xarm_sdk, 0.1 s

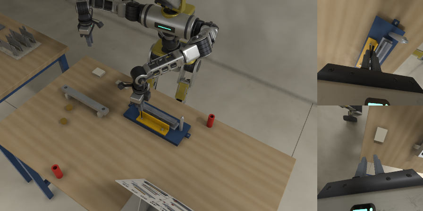R 299 -361 171, 0 0 -100, 94 34 0, 20. L 546 85 119, 0 0 -100, -100 -7 0, 4. Base. Camera 1251 502 1119, -58 -27 -77, -43 90 1
right.set_servo_cartesian([299.0, -360.6, 171.4, 180.0, 0.0, 109.7])
right.set_gripper_position(158)
left.set_servo_cartesian([545.5, 85.1, 119.1, 179.9, 0.1, -86.1])
left.set_gripper_position(35)
base.move(0.0, 0.0, 0.0)

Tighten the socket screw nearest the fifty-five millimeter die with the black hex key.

right.set_servo_cartesian([299.1, -360.6, 171.5, 180.0, 0.0, 109.7])
left.set_servo_cartesian([544.8, 85.2, 119.4, 180.0, 0.1, -86.0])
left.set_gripper_position(3)
base.move(0.2, 0.1, 0.0)
